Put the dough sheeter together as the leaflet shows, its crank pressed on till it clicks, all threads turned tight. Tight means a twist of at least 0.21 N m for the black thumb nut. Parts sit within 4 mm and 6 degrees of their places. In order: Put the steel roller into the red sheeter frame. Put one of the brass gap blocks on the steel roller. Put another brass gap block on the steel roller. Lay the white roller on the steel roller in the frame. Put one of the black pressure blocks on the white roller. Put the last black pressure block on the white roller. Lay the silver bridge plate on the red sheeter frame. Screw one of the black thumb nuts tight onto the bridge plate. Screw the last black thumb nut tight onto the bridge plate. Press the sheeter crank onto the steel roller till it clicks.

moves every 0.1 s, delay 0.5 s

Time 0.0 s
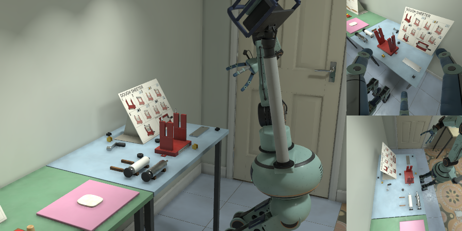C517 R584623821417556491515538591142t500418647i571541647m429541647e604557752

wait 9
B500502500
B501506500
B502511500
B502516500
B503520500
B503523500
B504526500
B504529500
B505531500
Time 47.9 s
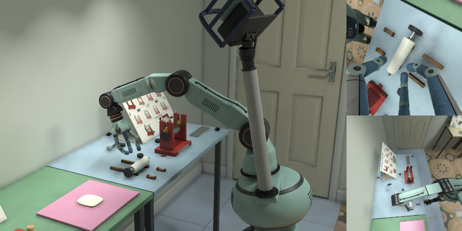C517 R448683708535592482419539543039t500449647i513508646m485508648e506601693

R501503500
R502508499
R505515498i501501500
R507521496500501500500
R508523496
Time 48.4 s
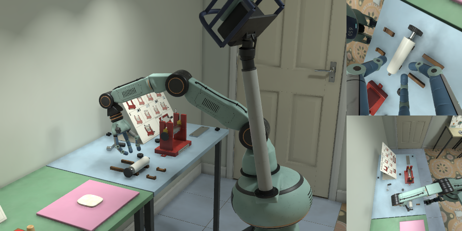C517 R448683708535592482419539543047t500449647i518511646m481511648e506601693

R508524496
R508521496
R507517496
R505512497
R503509498
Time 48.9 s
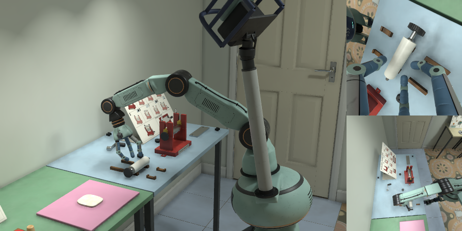C517 R451691706535592481419539544050t500449647i521512647m479512647e506601693

R502506499
R502504500
hold
R500500500
hold
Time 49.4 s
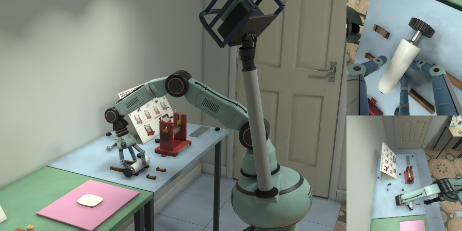C517 R454700705535592481419539544050t500449647i521512647m479512647e505601693

hold
Rt500511500i494496500m506497500
Rt500513502
Rt500507504
Rt500507503
Rt500508503i497498499m503498498
Rt500509503i497498499m503497498
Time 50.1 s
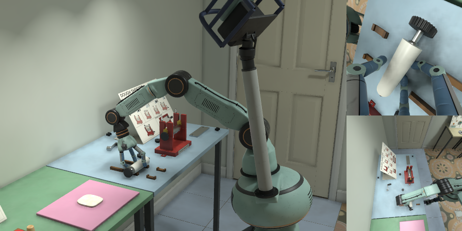C517 R455701704535592482419539544044t500454647i519511647m481511647e505601693

Rt500509502i496497498m504496497
Rt500514500i496496498m503495497
Ri496495498m503494498
Rm503493498
Ri497494498m503492499
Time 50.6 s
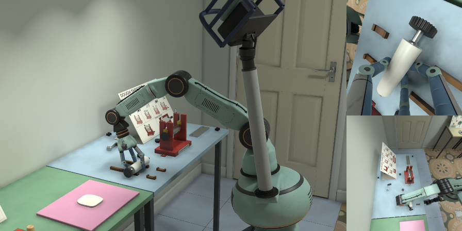C517 R455701704535592481419539544035t500460653i515510647m485510647e505601693

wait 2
R499498500
R500493501
R501484503
R504475507500500501500
R507465513501500502500
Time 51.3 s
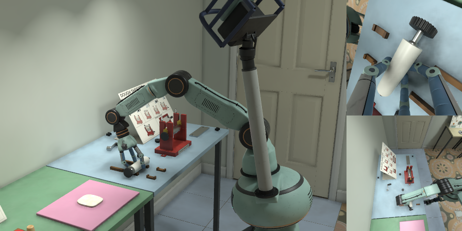C517 R455701704535592481419539544033t500460654i514509647m485509647e505601693

R510458518501500503500
R515454523502500504500
R518450528503500505500
R520448530504500507500
R520449531505500508500
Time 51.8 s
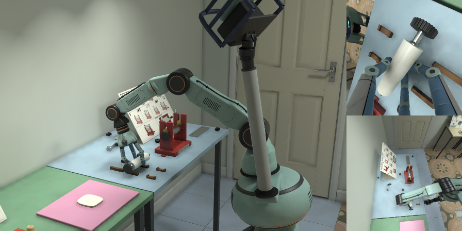C517 R456693707533592482419538544034t500461654i514510647m485510648e510595693

R521451533506500510500
R522456533506500511500
R525460536506500512500
R527465540507500513500
R529474543508500515500
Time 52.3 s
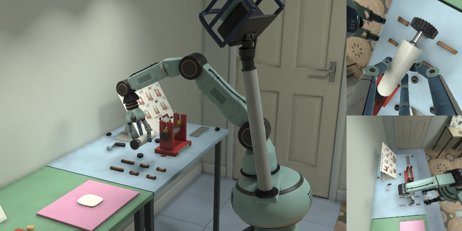C517 R464667721522597487415526546034t500461654i514510647m485510648e527577693

R530483546509500516500
R531494547509500514500
R531503546508500512500
R528511541506500510500
R522515532505500507500
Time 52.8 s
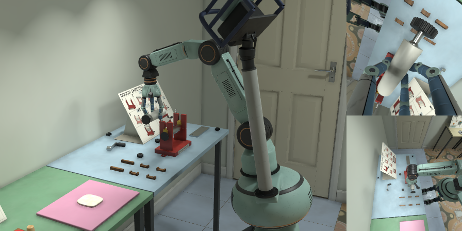C517 R477645742499600499412499547034t500461654i514510647m485510648e547564690

R515517521
R509516512502501501500
R503511505
R501506501
hold
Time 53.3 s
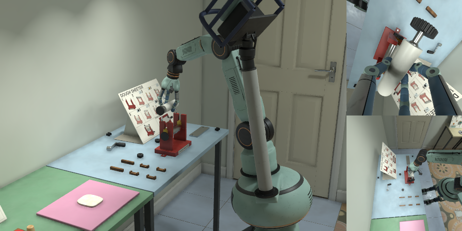C517 R492646766475596512415472545034t500461654i514510647m485510648e555561690

hold
hold
hold
hold
R499502500500499500500
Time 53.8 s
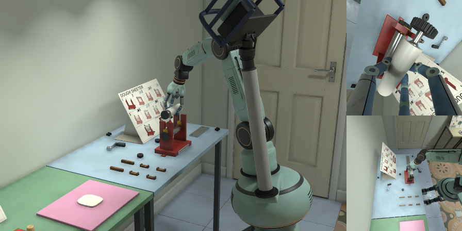C517 R496652771473595515416469545034t500461654i514510647m485510648e555562692

R499506500
R498511500
R498515500500499500500
R499516500
R500515500
R500516500
R500517500
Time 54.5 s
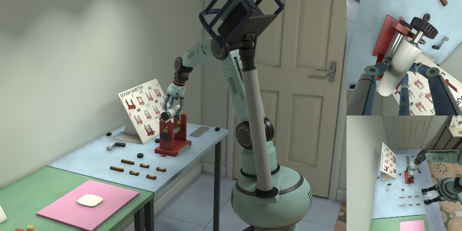C517 R495655771473595515416469544034t500461654i514510647m485510648e554562693

R500515500
R501512500
R501508500
R500504500
hold
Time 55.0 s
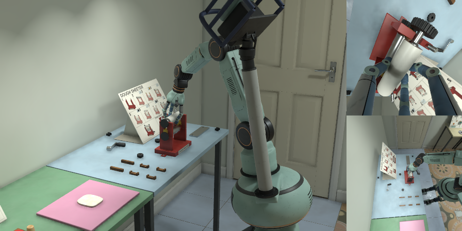C517 R495664771473595515415469544034t500461654i514510647m485510648e552564697

hold
hold
Rt500487498i506504499m494504499
Rt500493497i507503499m494503499
Rt500493497i507503499m494503499
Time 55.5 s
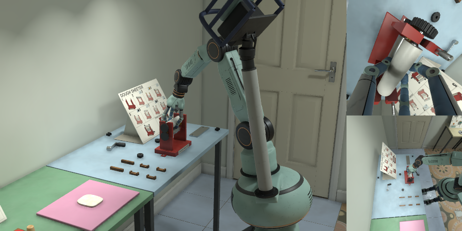C517 R495669771473595515415469544034t500461654i514510647m485509648e551565698

R500501499t500493496i508504499m493504499
Rt500492496i510505501m491505500
R500501500t500494496m492504500
Rt500499498
Rt500502499
Ri501500500
hold
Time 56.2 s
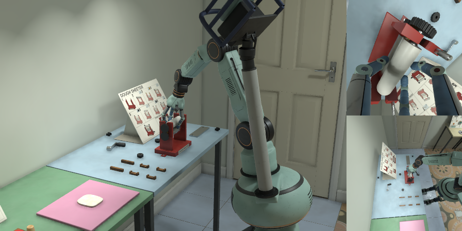C517 R495669771473595515415469544052t500450650i522514645m478513646e551565698

Rt500501499
Rt500501500
hold
R500498500
R500496500
R502490499
R503483499
R507476501
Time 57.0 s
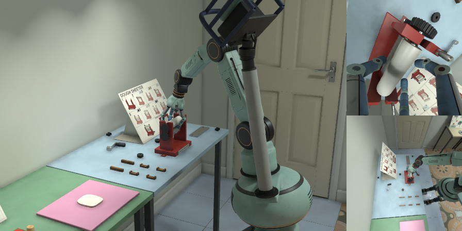C517 R495669771473595515415469544063t500449647i529517647m471517646e551565698

R512471503500501500500
R518471509499505501500
R525475517498509502500
R531484526497513503500
R536493534495518504500
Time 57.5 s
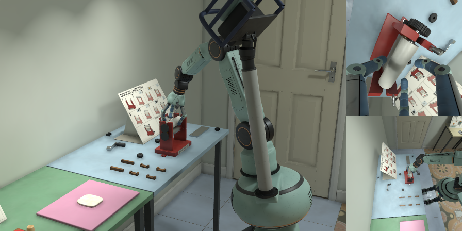C517 R497660771473595515415469544063t500449647i529517647m471517646e553563695

R538504538494522505500
R539513539494525506500
R540521538493529507500
R538524537493530507500
R538527537492530507500
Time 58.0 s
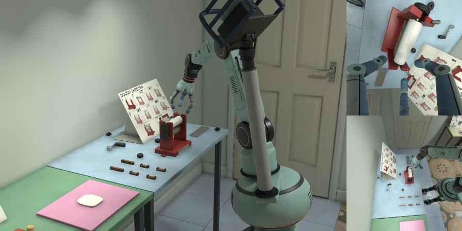C517 R513651784471594515431468564063t500449647i529517647m471517646e558562696

R538528537492530507500
R537528536492530508500
R538529537492529508500
R537528537493527507500
R538529537493526507500
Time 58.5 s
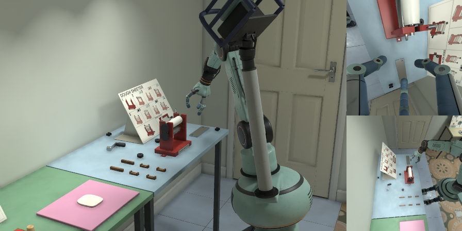C517 R534663805467593518479474594063t500449647i529517647m471517646e562568713

R537528536493523507500
R537528536494520506500
R532524530496515504500
R526520523498511503500
R518514517499507502500
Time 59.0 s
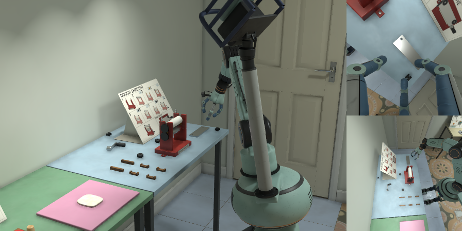C517 R553677824465591521528489595063t500449647i529517647m471517646e570581733

R510508510
R505504505500501500500
hold
hold
hold
